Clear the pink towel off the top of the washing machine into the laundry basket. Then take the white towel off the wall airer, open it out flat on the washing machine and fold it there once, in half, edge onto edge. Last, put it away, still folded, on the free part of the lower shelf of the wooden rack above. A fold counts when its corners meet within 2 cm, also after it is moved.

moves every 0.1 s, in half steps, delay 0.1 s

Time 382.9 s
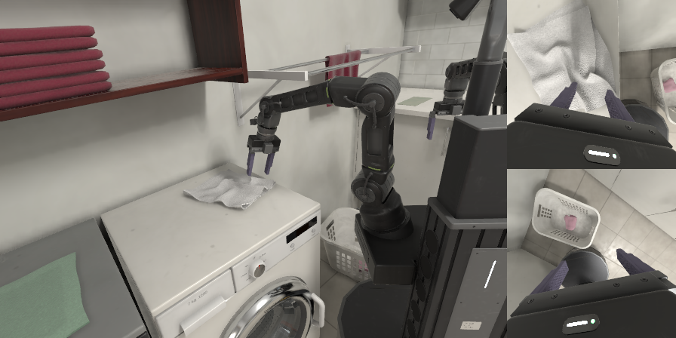C525 R696619520500600500599500489110e677543438 L494620479474596508590522538065e579544423

R502526499e500530500 Le502530499
R502524499e500524500 Le501524502
R502522499e500520500 L502502499e500520500
R502518499e500516500 Le500516500
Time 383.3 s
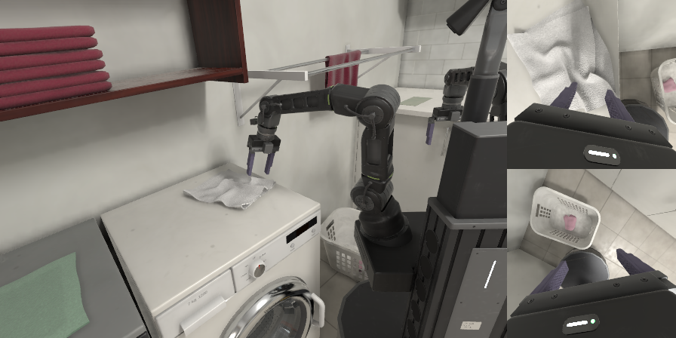C525 R696625520500600500599500489110e677550438 L494620479474596508590522538065e579551423

R502514499e500514500
R502510499e500510500
R500506500e500508500
R500504500
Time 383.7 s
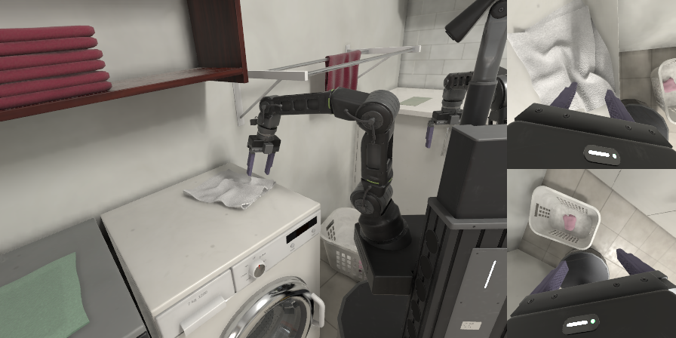C525 R696628520500600500599500489110e677553438 L494620479474596508590522538065e579554423

hold
hold
hold
L499500498498500504500
L499500498496500508500
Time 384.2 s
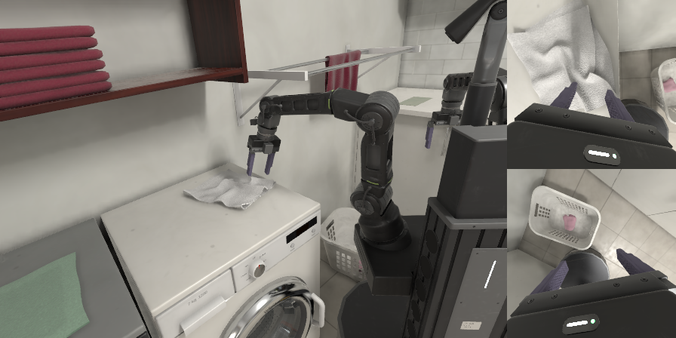C525 R696629521500600500599500489110e677554438 L494620479474596508590522538065e579555423

L500500497493500514500
L500500497488500520500
L499498496483498524500
L499498493483498527500
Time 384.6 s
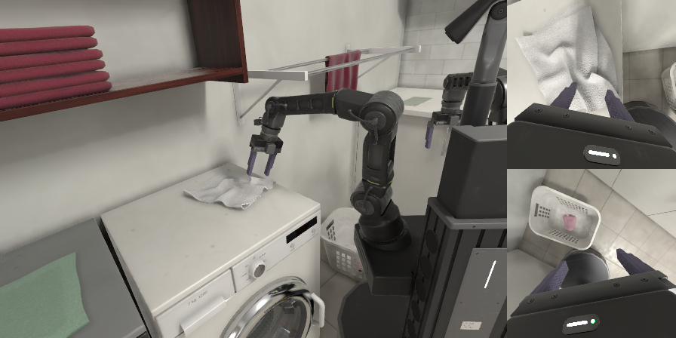C525 R696629521500600500599500489110e677554438 L493620479464593502587533536065e582554422

L498500494484498528500
L499498496483498530500
L499498496482498528500
L501496494482498528500
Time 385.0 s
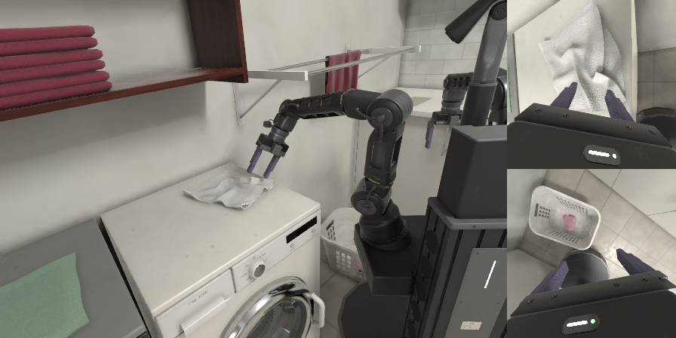C525 R696629521500600500599500489110e677554438 L493620478445583489577555531065e588554424

L501496494483498530500
L499498496484500528500
L500502497485500523500
L500504497488498520500
